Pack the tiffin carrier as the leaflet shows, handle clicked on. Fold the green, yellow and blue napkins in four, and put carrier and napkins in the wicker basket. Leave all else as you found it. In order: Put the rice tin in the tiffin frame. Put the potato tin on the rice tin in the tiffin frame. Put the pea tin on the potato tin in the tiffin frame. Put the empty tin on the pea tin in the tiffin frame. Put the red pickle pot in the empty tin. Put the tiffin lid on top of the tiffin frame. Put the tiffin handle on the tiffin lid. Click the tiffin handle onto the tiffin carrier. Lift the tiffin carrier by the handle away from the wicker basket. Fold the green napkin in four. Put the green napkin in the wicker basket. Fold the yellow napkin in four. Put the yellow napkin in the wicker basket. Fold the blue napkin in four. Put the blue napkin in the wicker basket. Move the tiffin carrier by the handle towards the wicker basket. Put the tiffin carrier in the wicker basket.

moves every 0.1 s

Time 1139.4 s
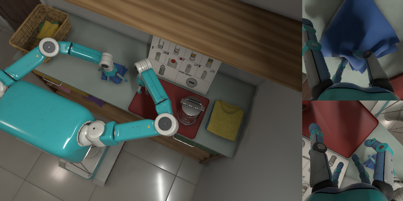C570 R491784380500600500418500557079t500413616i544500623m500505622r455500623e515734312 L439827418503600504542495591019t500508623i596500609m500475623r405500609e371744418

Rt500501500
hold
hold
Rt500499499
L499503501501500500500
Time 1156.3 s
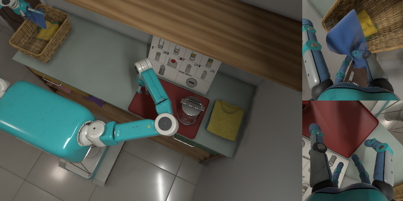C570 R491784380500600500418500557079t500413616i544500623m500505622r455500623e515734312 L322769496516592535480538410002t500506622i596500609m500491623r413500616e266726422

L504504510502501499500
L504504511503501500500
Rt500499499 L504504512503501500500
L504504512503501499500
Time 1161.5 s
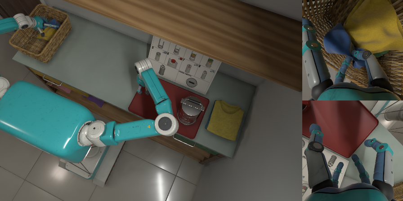C570 R491784380500600500418500557078t500413616i544500623m500505622r455500623e515734312 L326809508525579556480561423002t500506622i596500609m500491623r412500615e267741427

L495504490502500499500
Rt500499500 L495505490502500499500
L496505491502500499500
L496505491502500499500
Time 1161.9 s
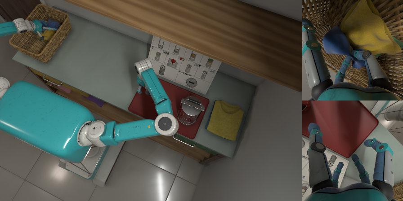C570 R491784380500600500418500557080t500412615i544500623m500505622r455500623e515734312 L324812504526577558481563425002t500506622i596500609m500491623r412500615e264741425

Rt500501501 L497504491503500498500
L497503493
L498502495502500499500
Rt500501500 L499501497
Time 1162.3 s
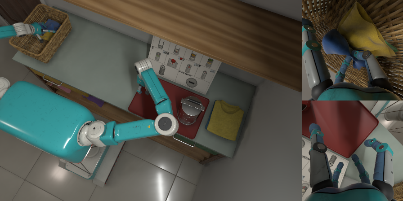C570 R491784380500600500418500557079t500413616i544500623m500505622r455500623e515734312 L323814501528574561482566427002t500506622i596500609m500491623r412500615e262742423

L499500498
hold
Rt500499499
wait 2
Rt500499500 L500499499501500500500
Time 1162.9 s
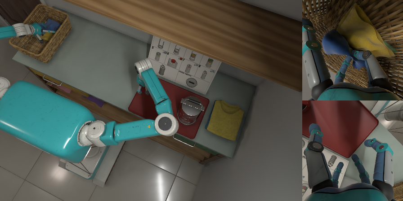C570 R491784380500600500418500557079t500413615i544500623m500505622r455500623e515734312 L322814501528574561482566427002t500506622i596500609m500491623r412500615e261742423

hold
L499500498502500499500
Rt500501501 L499500497503500498500
L499501497503500498500
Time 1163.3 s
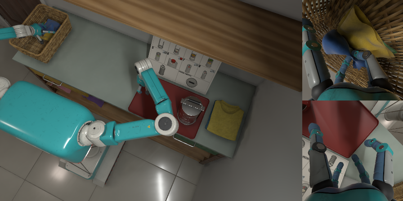C570 R491784380500600500418500557080t500412615i544500623m500505622r455500623e515734312 L322814501529572563483569429002t500506622i596500609m500491623r412500615e261743422

L499501498503500499500
Rt500501500 L499501498504500499500
L498501497504500498500
L499501497503500498500
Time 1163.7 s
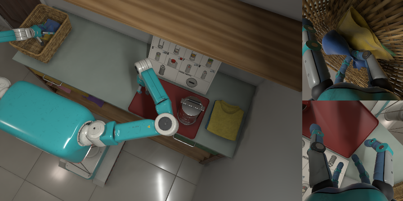C570 R491784380500600500418500557078t500414616i544500623m500505622r455500623e515734312 L322815500531568567485573433002t500506622i596500609m500491623r412500615e259744421

Rt500499499 L499501497503500499500
L499501497504500499500
L498501497504500498500
Rt500499500 L499500498503500498500
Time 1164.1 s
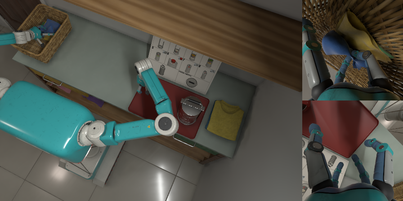C570 R491784380500600500418500557079t500413615i544500623m500505622r455500623e515734312 L322816499532564570486576437002t500506622i596500609m500491623r412500615e257746420

L499500498502500499500
L500500499502500499500
Rt500501501 L499500499
hold
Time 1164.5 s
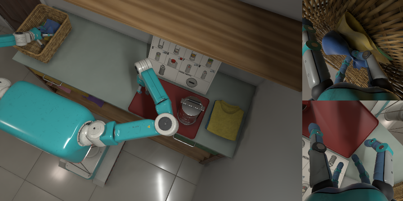C570 R491784380500600500418500557080t500412615i544500623m500505622r455500623e515734312 L321817499533562572487578439002t500506622i596500609m500491623r412500615e257748419

hold
Rt500501500
Lt500511501m500493500
hold
Rt500499499
